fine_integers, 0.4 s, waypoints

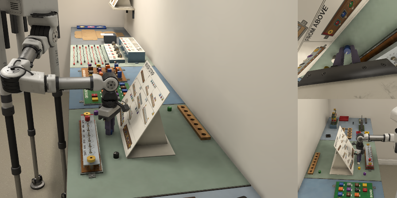R 682 -58 16, -1 1 -100, 19 -98 -1, 21. Base. Camera 1445 -987 670, -48 79 -39, 84 54 4
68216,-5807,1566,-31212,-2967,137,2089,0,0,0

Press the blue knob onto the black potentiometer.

68212,-5809,4163,-31223,-2844,131,0,11,1,-2
